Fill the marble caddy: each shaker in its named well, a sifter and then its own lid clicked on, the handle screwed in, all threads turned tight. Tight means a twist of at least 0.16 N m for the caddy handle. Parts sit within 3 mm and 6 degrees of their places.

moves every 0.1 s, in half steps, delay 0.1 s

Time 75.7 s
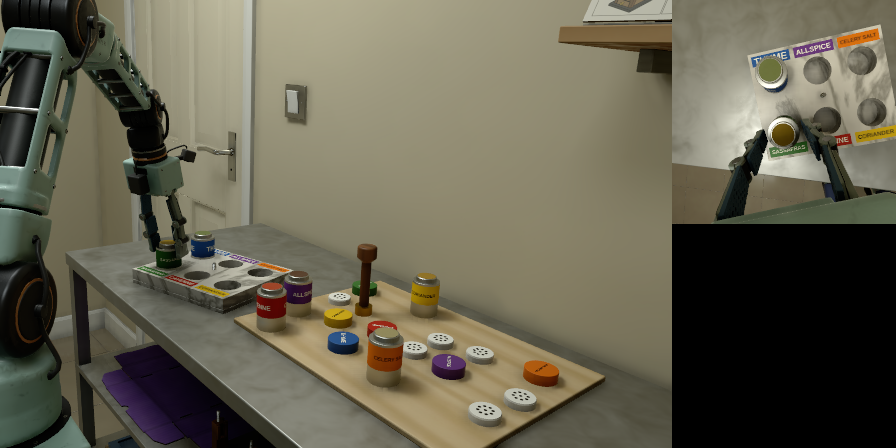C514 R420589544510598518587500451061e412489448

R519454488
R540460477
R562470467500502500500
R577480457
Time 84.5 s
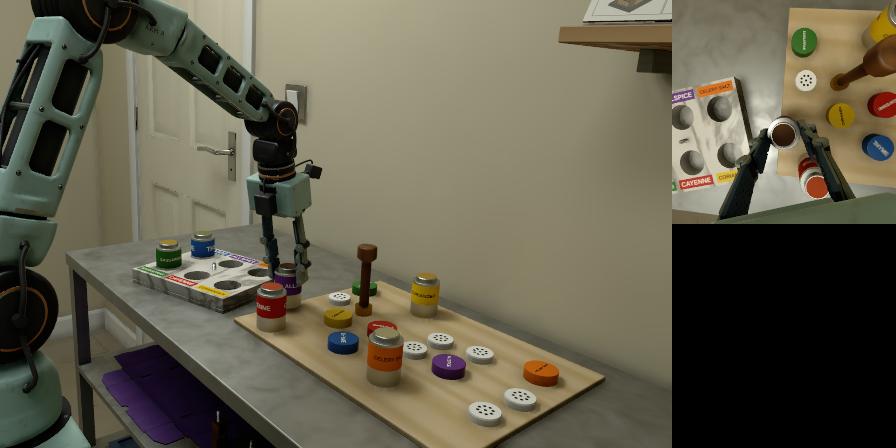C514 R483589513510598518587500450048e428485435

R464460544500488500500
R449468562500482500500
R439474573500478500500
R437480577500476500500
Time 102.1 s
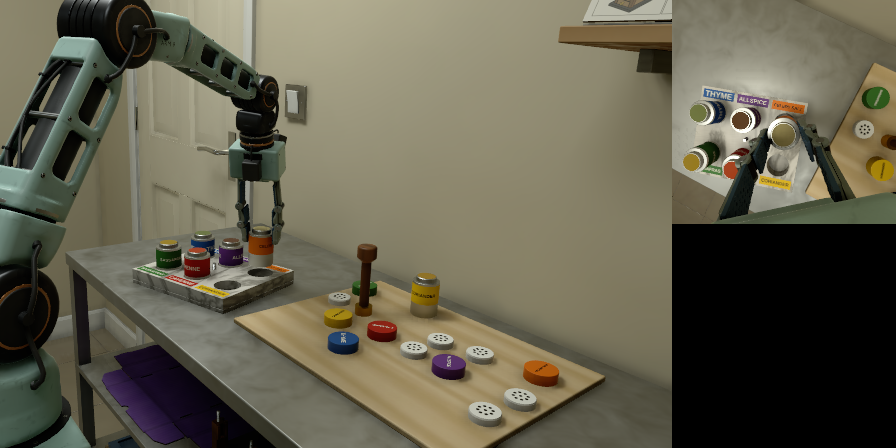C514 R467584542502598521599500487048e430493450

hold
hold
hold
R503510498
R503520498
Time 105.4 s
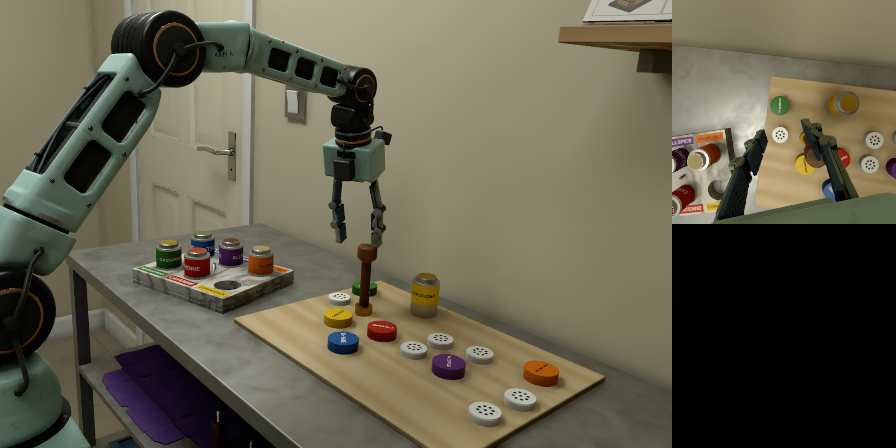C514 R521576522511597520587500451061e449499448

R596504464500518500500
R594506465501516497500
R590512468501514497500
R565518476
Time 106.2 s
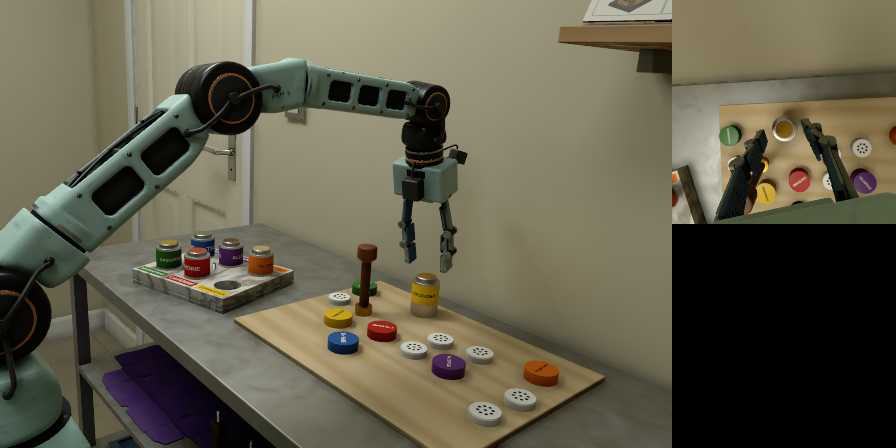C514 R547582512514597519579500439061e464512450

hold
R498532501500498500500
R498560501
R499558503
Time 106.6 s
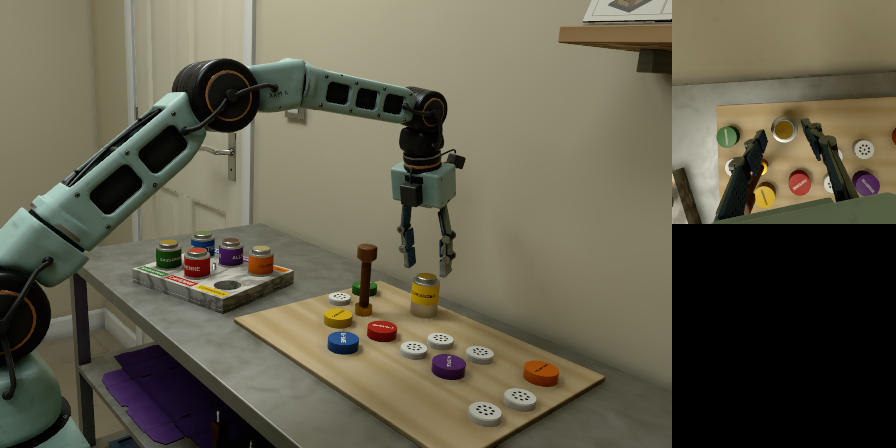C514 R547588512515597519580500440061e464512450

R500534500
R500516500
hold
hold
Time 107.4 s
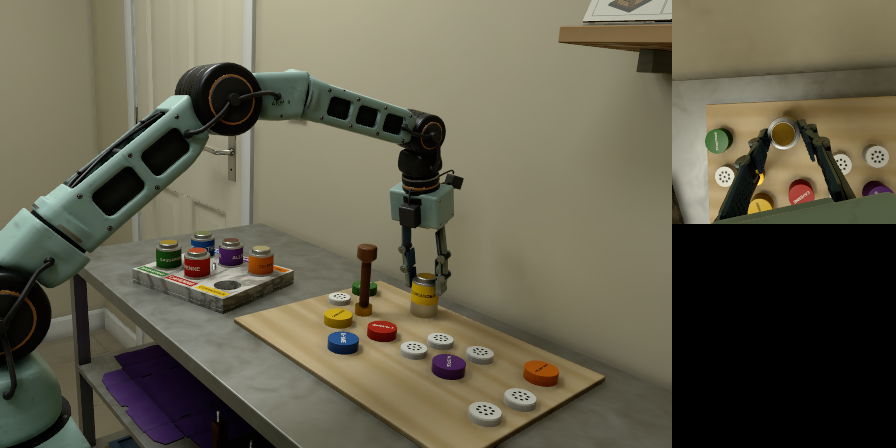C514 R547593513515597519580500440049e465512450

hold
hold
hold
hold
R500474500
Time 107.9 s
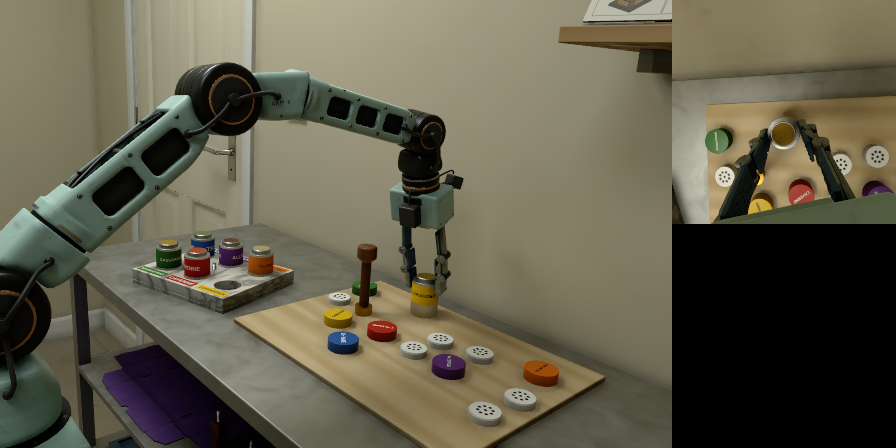C514 R547593513515597519580500440048e465512450

R497450499
R487444506502498499500
R472458512500496500500
R448470523500494500500
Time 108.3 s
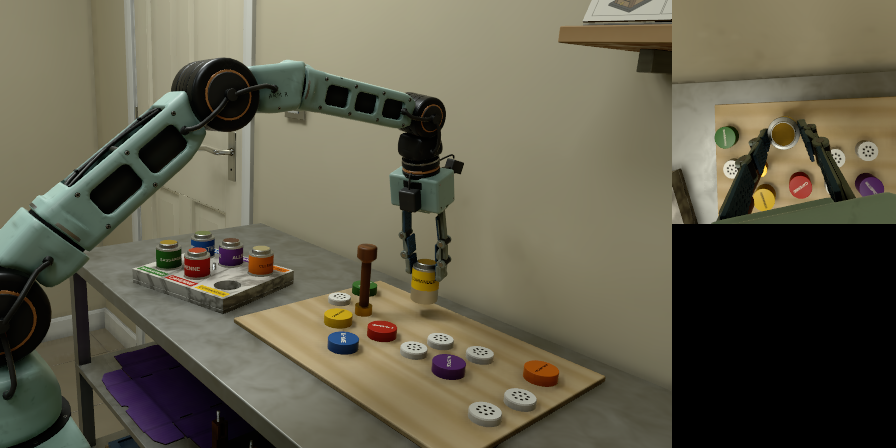C514 R545584513515597520580500440048e462509449

R426474529500492500500
R410480530500490500500
R404486527498486501500
R398488525499484503500
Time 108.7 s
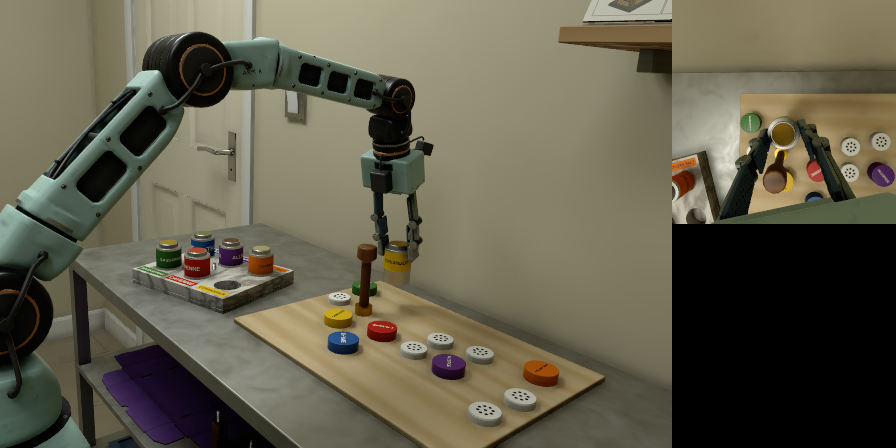C514 R528579519514597521584499446048e450500448

R397490524501484502500
R397494519500484500500
R396494515498484501500
R396496510499482503500
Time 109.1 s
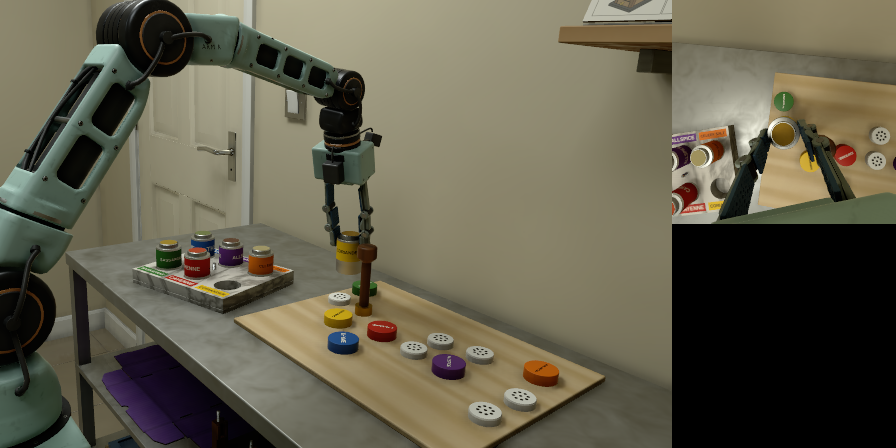C514 R506577524511597522590499457048e439492443

R398498507499482503500
R395500501498484501500
R394500500500484500500
R394504495501484502500
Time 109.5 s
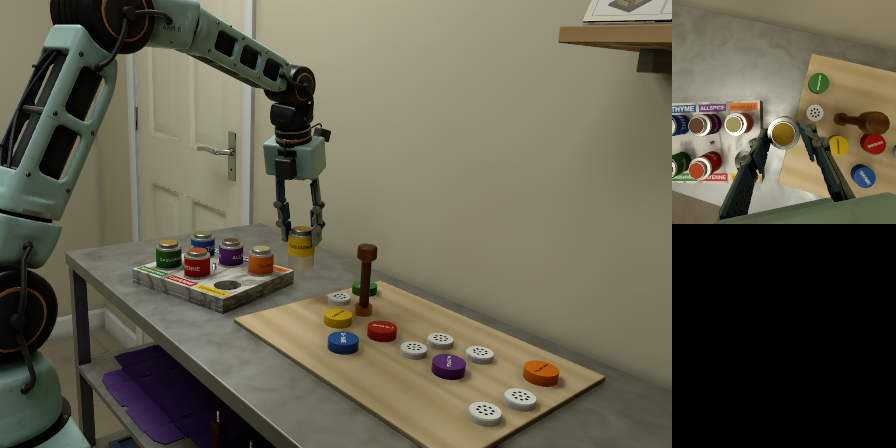C514 R483577525508597523595499469048e429486436

R396506492499486503500
R401512488498488501500
R413518485498490501500
R442526489
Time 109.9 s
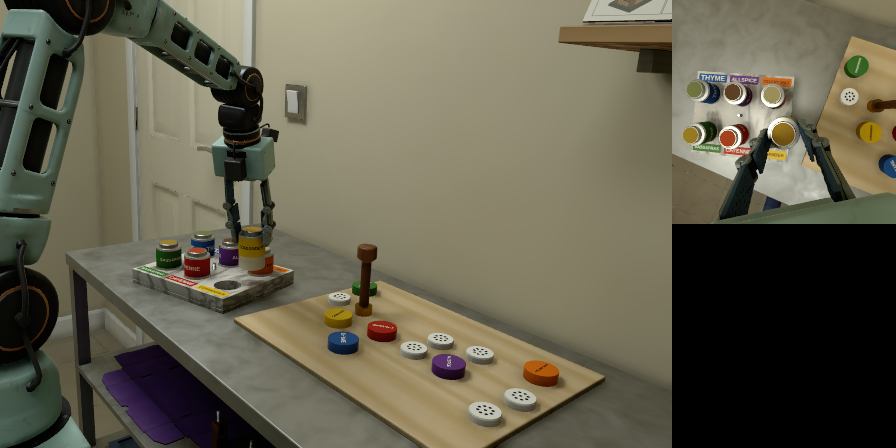C514 R460579523506597524598499478048e421483429

R470530493499496503500
R486522497
hold
hold
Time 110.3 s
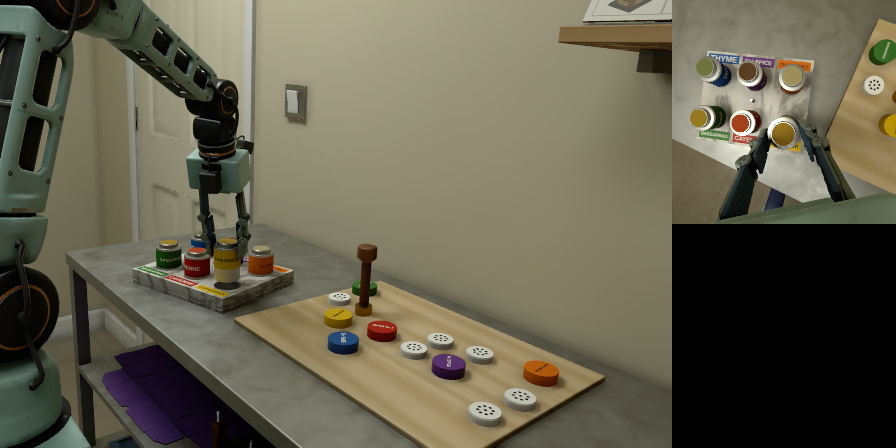C514 R454584522504597524598501481048e420483429

hold
R503510501
R506524501
R504534502
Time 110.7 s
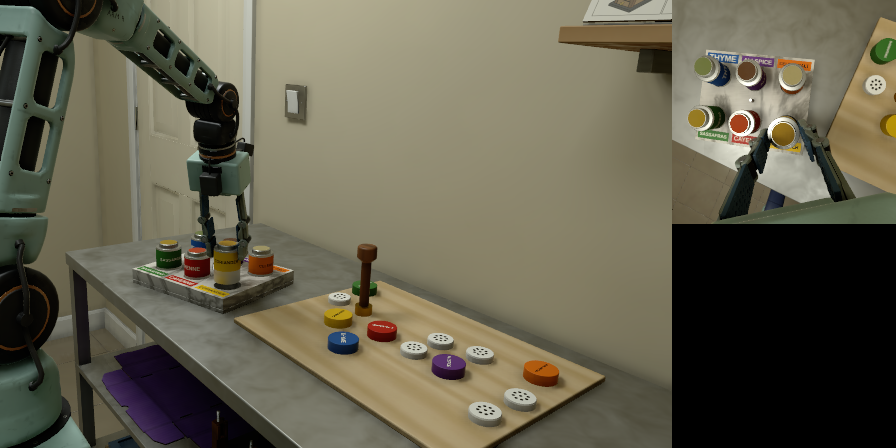C514 R454587522504597524598501481048e421483431

R501536502
R500532500
R500524500502500499500
R500512500
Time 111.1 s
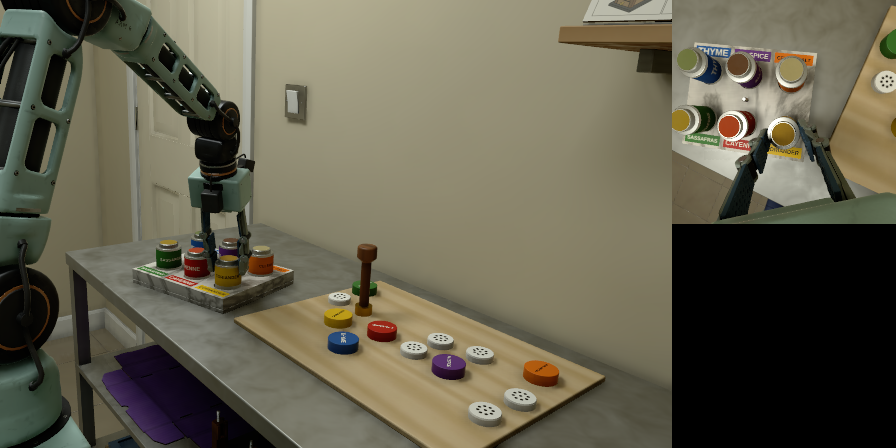C514 R454593522504597524598500481048e422484433

hold
hold
R502506499
R502502499498500501513
hold
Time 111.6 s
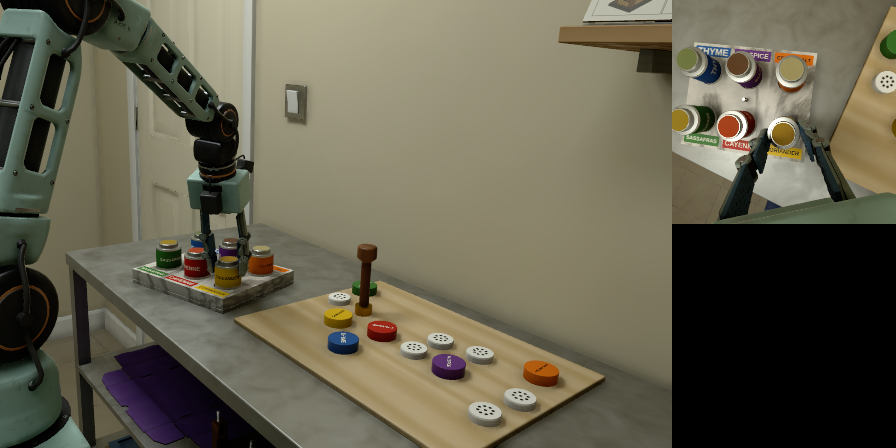C514 R454593522504597524598500481049e422484433

hold
R500500500
R500494500
R500472500
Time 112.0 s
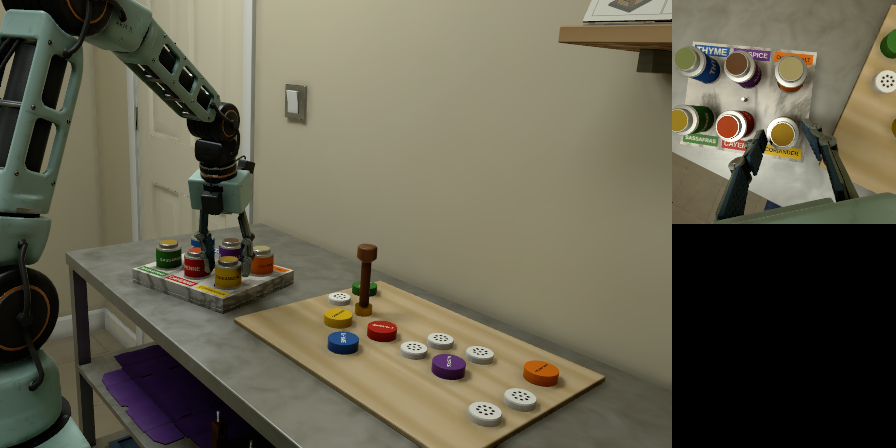C514 R455593522504597524598500481062e422484433

R502450499
R511450491500504500500
R526464477500508500500
R548478461498512501500
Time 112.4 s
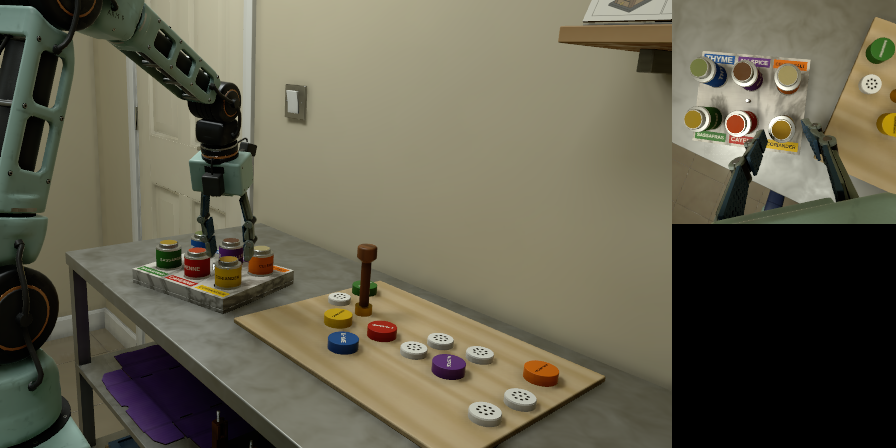C514 R457583520505597524598500478061e421482428

R568488446498516501500
R581496441498520501500
R587500439497524502500
R590502440497526502500
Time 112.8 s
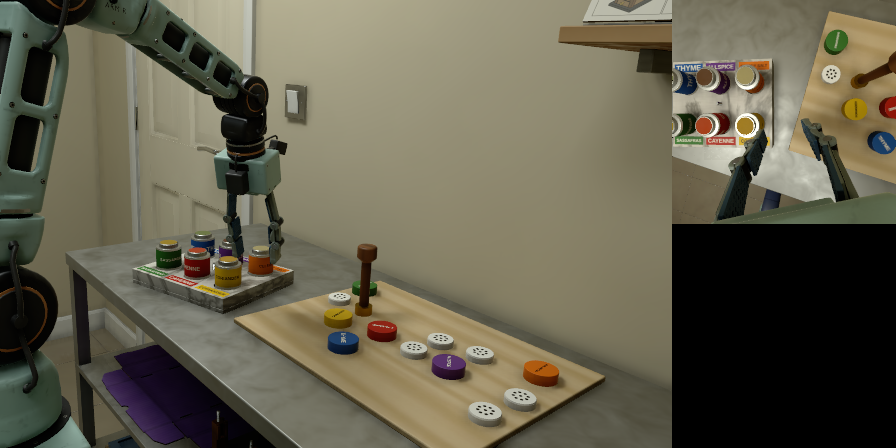C514 R474581507507597522593501464061e422482424

R592504443497528502500
R592506448497530502500
R595508448495532503500
R598508449497532502500e532512525
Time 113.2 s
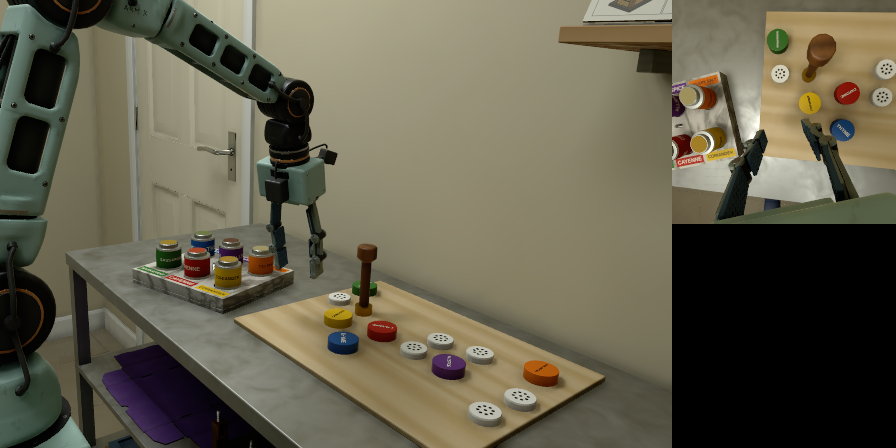C514 R495583495509598517583502444061e428483426

R595508453497532502500
R595510455496532500500
R597512456496534500500
R599512458497532502500
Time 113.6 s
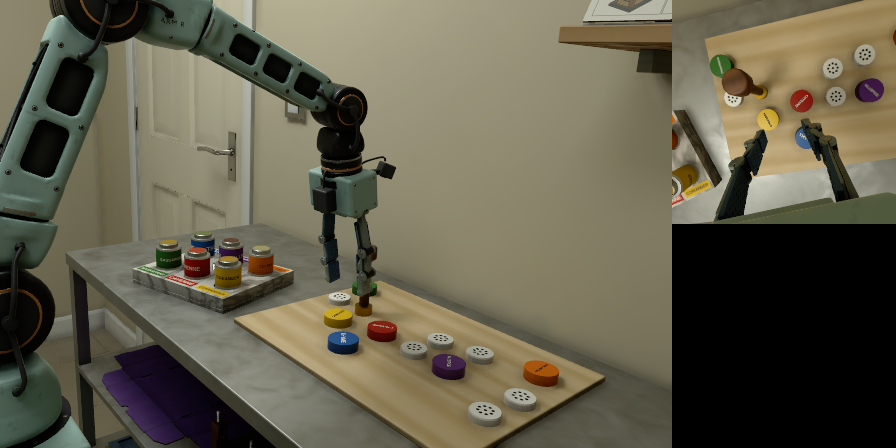C514 R516585485511599512566502425061e438487433

R599512462497530502500
R600514464496530500500
R601514466497528499500
R604516466497526499500
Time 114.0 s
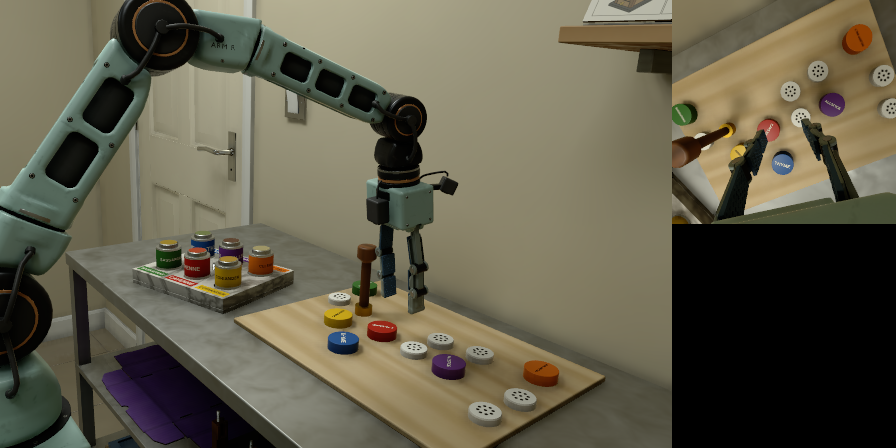C514 R538588477511599507547501412061e452496439

R601520470498524501500
R597524478498522501500
R591528479497518499500
R563534487499512498500
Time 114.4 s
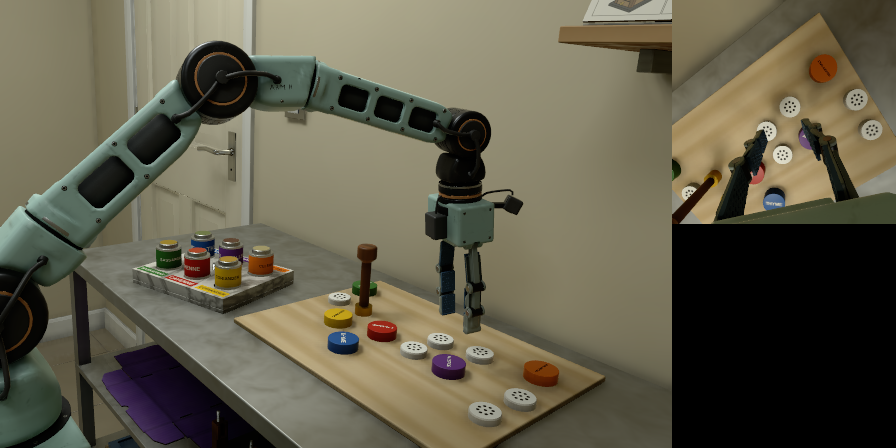C514 R559593471510600503532500405061e469511442

R534536493
R513520499501502497500
hold
hold
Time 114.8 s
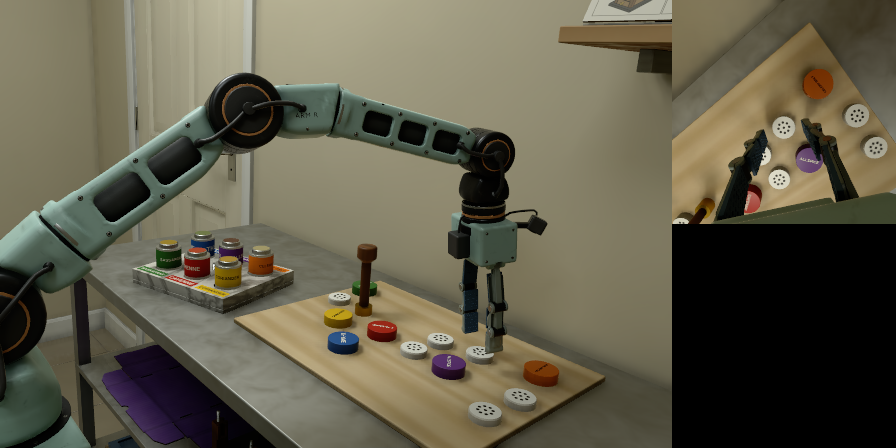C514 R564598470510599503529499404061e473516442

hold
R501518502
R501534502500498500500
R498534501
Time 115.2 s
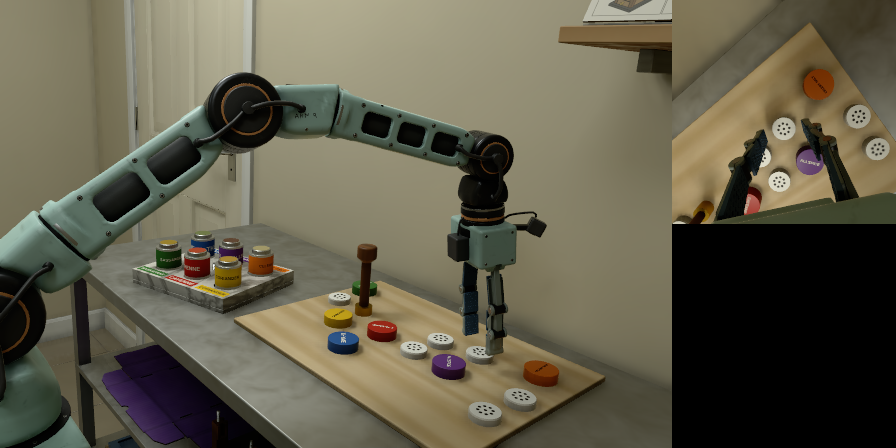C514 R564601470510599503530499405061e474517443

R500520500
hold
hold
R500500500502500499467
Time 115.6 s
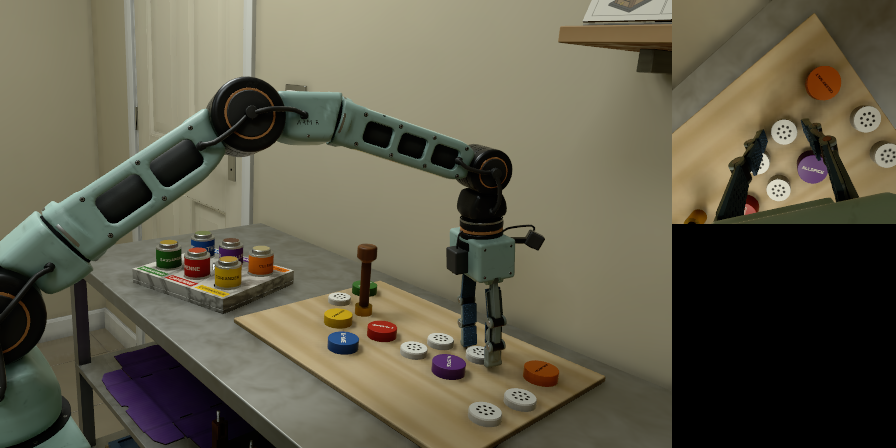C514 R564604470510599503530499405062e474517443

hold
hold
hold
hold
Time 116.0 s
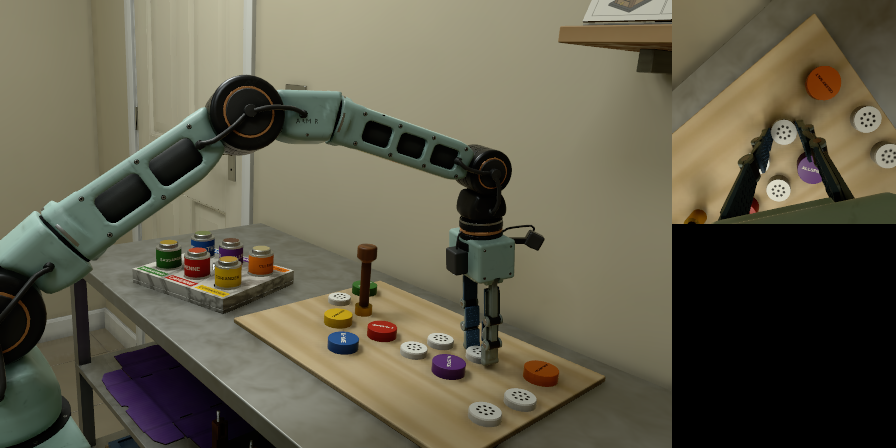C514 R564604470511599503530500405042e474517443

hold
hold
R500502500
hold
hold
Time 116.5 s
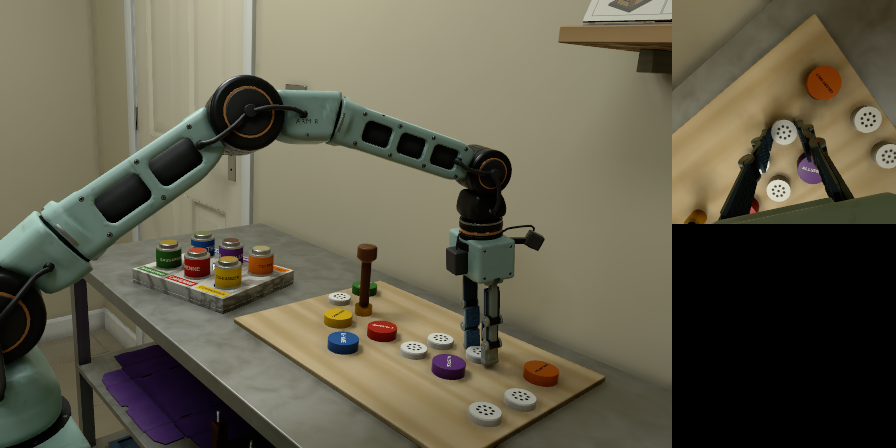C514 R564604470511599503530500405042e474517443

R491482501
R479464504498498501500
R455458511500494500500
R430468520501492502500
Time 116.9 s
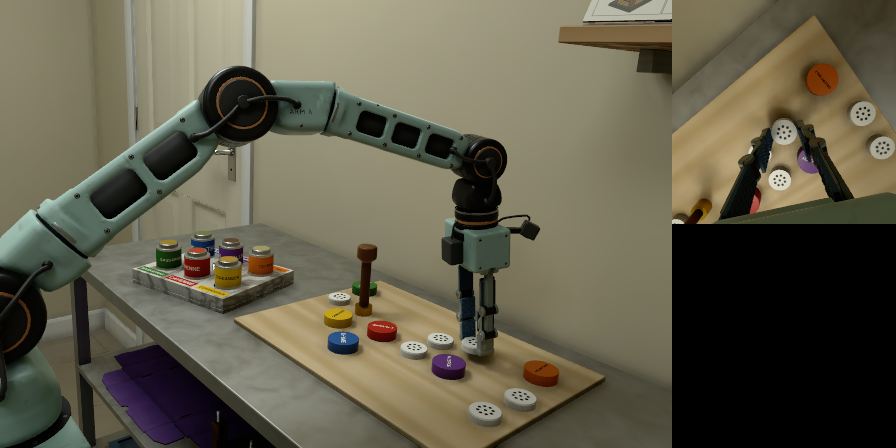C514 R559598472511599504532500405042e469511442

R413472526498490501500
R402476532498488501500
R398478537499488503500
R402480539499486503500
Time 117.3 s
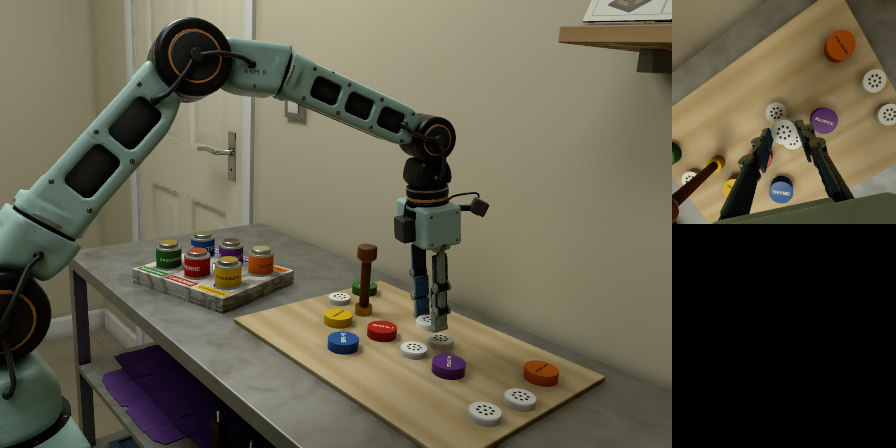C514 R538592478511599505540500408042e453498441

R404480543499484503500
R404482546499484503500
R406482546498484501500
R408484550498482501500
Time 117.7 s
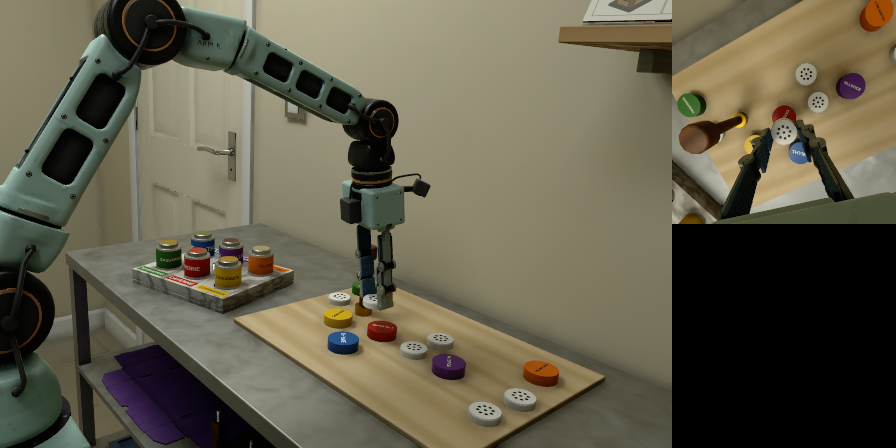C514 R518588488510599505551500414042e440491439

R408484552499482503500
R407484555499482503500
R409484559501480502500
R412486559501480502500
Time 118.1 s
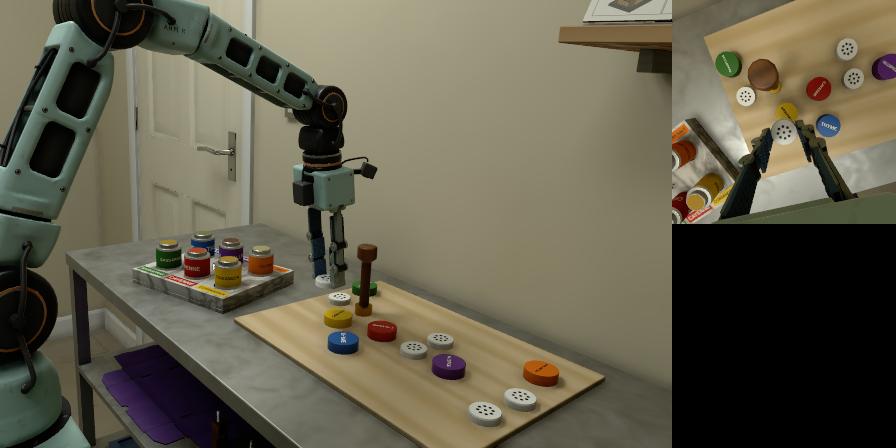C514 R497585500509599506563500422042e432487437

R416486562501480502500
R417488563498480501500
R418488565500482500500
R417488568501482502500
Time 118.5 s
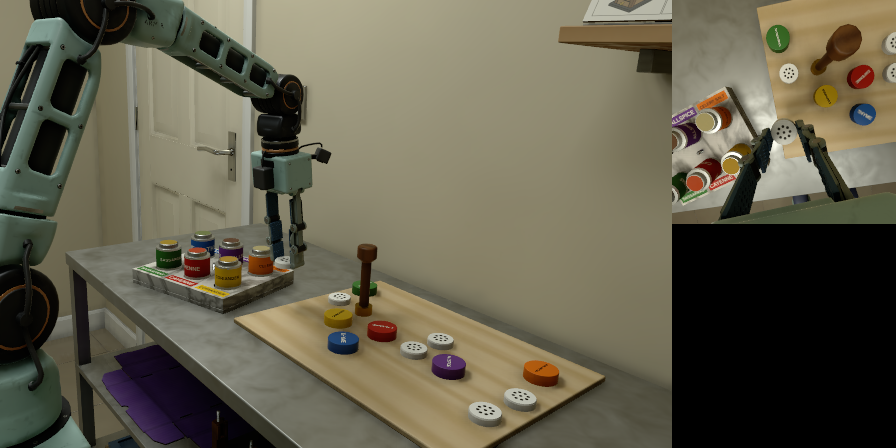C514 R479582514508599507574499432042e426486439

R418488569501482502500
R420488573500482500500e481510533
R423490573500482500500
R426490574501482502500
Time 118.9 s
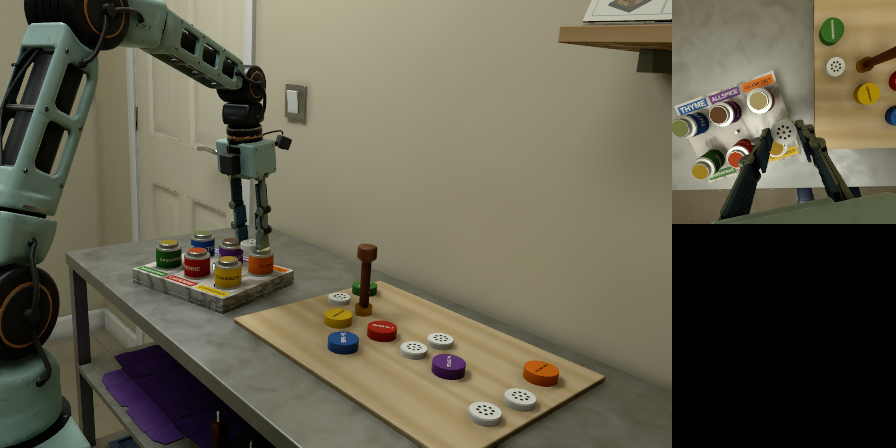C514 R461579530506599508582499443042e423489445

R427492576501484502500
R427492580501486502500
R429494584500486500500
R436498582500486500500
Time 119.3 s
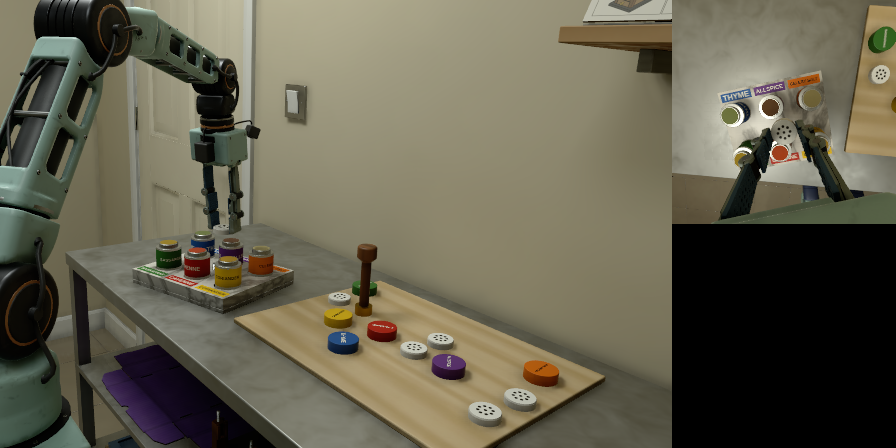C514 R445577547505600508588499453042e421495457

R438502583503488501500
R447506578503490501500
R463516558
R481526533502496499500
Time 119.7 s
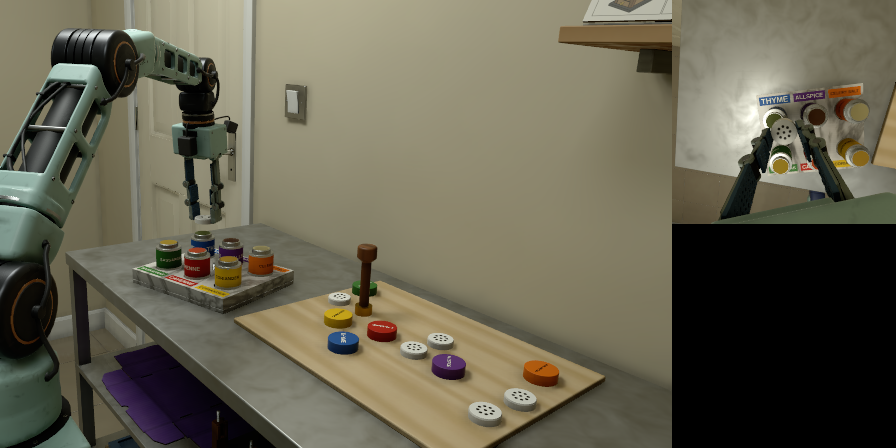C514 R434579563504600508591499459042e418505470

R494520513503498501500
hold
hold
hold
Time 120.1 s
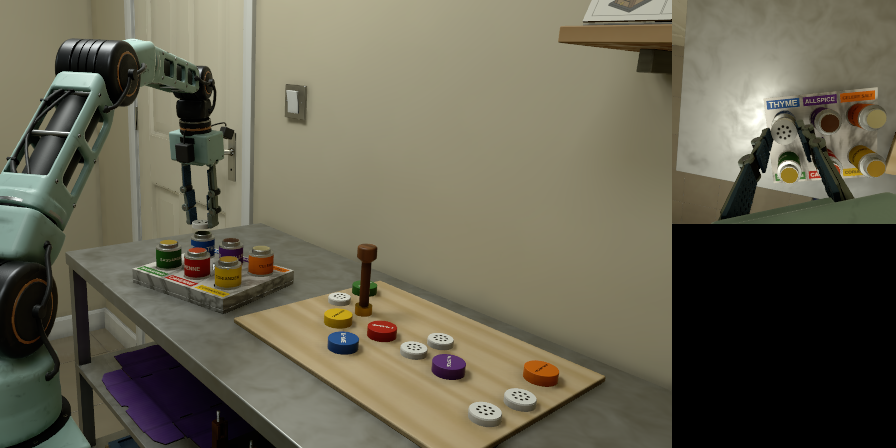C514 R433582565504599509592500460042e418506471

R501512502502500499500
R501522502504500500500
R500524500
R500520500
